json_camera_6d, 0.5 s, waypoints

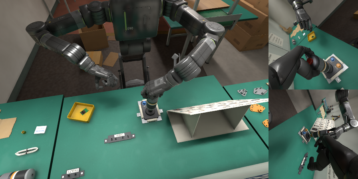R -137 -4 669, 11 89 44, 98 -16 7, 25, tips 16 20 106, 16 75 107, 7 44 74, -10 40 66, -21 39 59. L 92 29 637, 2 59 81, 100 0 -3, 49, tips 16 -13 124, 24 -78 125, 6 -76 125, -10 -43 56, -22 -42 51. Base. Camera 734, -2 -59 -81
{"right": {"position": [-0.137, -0.004, 0.669], "rotation": [-0.134, -0.424, 0.896, 0.985, -0.156, 0.073], "gripper": 0.025, "thumb": [0.016, 0.020, 0.106], "index": [0.016, 0.075, 0.107], "middle": [0.007, 0.044, 0.074], "ring": [-0.010, 0.040, 0.066], "little": [-0.021, 0.039, 0.059]}, "left": {"position": [0.092, 0.029, 0.637], "rotation": [0.012, -0.807, 0.590, 1.000, -0.004, -0.026], "gripper": 0.049, "thumb": [0.016, -0.013, 0.124], "index": [0.024, -0.078, 0.125], "middle": [0.006, -0.076, 0.125], "ring": [-0.010, -0.043, 0.056], "little": [-0.022, -0.042, 0.051]}, "base": [0.000, 0.000, 0.000]}

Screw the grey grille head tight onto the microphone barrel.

{"right": {"position": [-0.137, -0.004, 0.669], "rotation": [-0.133, -0.424, 0.896, 0.985, -0.156, 0.073], "gripper": 0.025, "thumb": [0.016, 0.019, 0.106], "index": [0.017, 0.075, 0.107], "middle": [0.007, 0.044, 0.074], "ring": [-0.010, 0.040, 0.066], "little": [-0.021, 0.040, 0.058]}, "left": {"position": [0.092, 0.028, 0.637], "rotation": [-0.047, -0.807, 0.589, 0.999, -0.051, 0.009], "gripper": 0.051, "thumb": [0.016, -0.012, 0.124], "index": [0.024, -0.080, 0.125], "middle": [0.006, -0.077, 0.125], "ring": [-0.010, -0.043, 0.055], "little": [-0.022, -0.042, 0.051]}, "base": [0.000, 0.000, 0.000]}
